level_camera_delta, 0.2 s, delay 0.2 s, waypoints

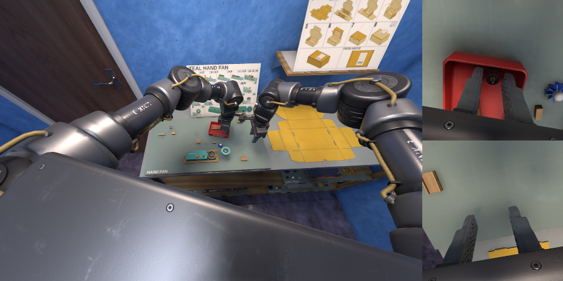R 221 625 399, 0 100 0, -6 0 100, 41. L 84 682 476, 1 100 -1, -24 0 -97, 25. Base. Head 15 59. Camera 721, 0 86 52, 100 0 0

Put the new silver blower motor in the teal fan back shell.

R500500501500500499500 L500488500500500501500 B500500500
